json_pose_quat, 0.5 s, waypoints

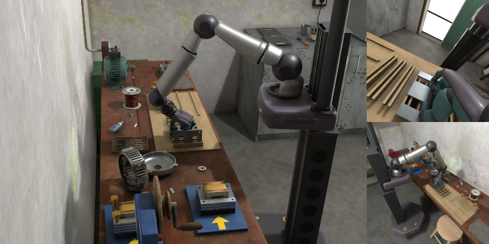R 468 -113 33, 5 -25 -97, -99 -17 0, 21, tips 17 21 107, 17 70 109, 6 44 68, -10 41 60, -21 40 54. Base. Camera 387 1650 994, 4 -89 -46, -100 -5 2
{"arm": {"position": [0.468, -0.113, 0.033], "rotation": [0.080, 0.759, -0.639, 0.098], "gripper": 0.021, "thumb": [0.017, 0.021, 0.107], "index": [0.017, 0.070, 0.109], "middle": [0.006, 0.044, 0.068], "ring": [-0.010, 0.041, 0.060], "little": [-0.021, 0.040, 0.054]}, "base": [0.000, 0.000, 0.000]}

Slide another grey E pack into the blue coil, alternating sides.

{"arm": {"position": [0.468, -0.113, 0.065], "gripper": 0.007, "thumb": [0.018, 0.036, 0.102], "index": [0.020, 0.055, 0.103], "middle": [0.006, 0.044, 0.067], "ring": [-0.010, 0.042, 0.059], "little": [-0.021, 0.041, 0.053]}}
